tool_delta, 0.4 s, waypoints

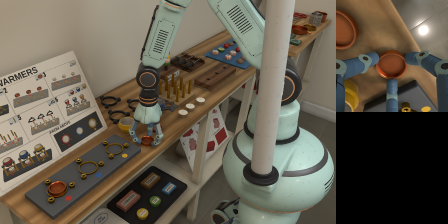R -30 718 904, 1 100 -1, -19 -1 -98, 44, tips 0 -30 146, 26 15 146, -26 15 146. Base. Camera 737, 3 55 83, 100 -6 0

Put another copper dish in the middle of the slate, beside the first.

R498503480500500500483t500511496i488493495m514492494 B500500500
